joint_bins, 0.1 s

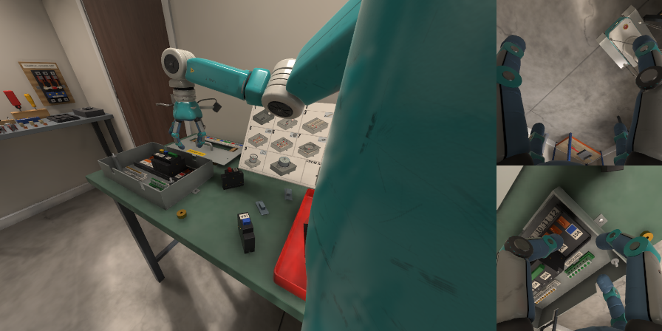R joints 42 44 -18 71 -128 103 103, 532 -422 164, 2 3 -100, 1 100 3, 56, tips 0 -31 123, 32 0 123, 0 39 123, -98 0 107. L joints 96 53 -64 83 -77 106 -37, 495 218 447, 0 0 -100, 0 -100 0, 126, tips 0 73 123, 73 0 123, 0 -73 123, -73 0 123. Torso joints 597. Base. Head -60 30. Camera 123 -78 366, 43 -75 -50, -87 -50 0

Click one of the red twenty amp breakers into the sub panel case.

129 128 128 127 128 128 128 113 128 128 128 128 128 128 128 128 128 128 128 128 128 127 128 127 128 128 127 255 128 128 128 128 128 128 128 128 128 128 128 128 128 128 128 128 128 128
